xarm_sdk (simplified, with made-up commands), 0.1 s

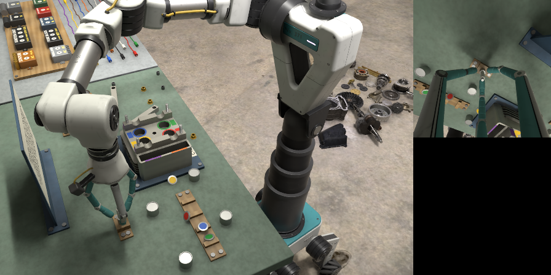R 620 24 53, 0 0 -100, -14 -99 0, 29, tips 0 -21 199, 18 10 199, -18 10 200. Camera 760 571 777, -42 -60 -68, -82 57 0
arm.set_servo_cartesian([619.9, 24.0, 53.2, 179.9, 0.1, -8.1])
arm.set_gripper_position(139)
arm.move_thumb(0.0, -20.9, 199.4)
arm.move_index(18.0, 10.2, 199.4)
arm.move_middle(-17.8, 10.1, 199.6)

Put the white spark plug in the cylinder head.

arm.set_servo_cartesian([620.3, 23.6, 39.0, 179.9, 0.0, -8.1])
arm.move_thumb(0.0, -20.7, 200.1)
arm.move_index(18.5, 10.4, 199.7)
arm.move_middle(-18.2, 10.2, 199.7)
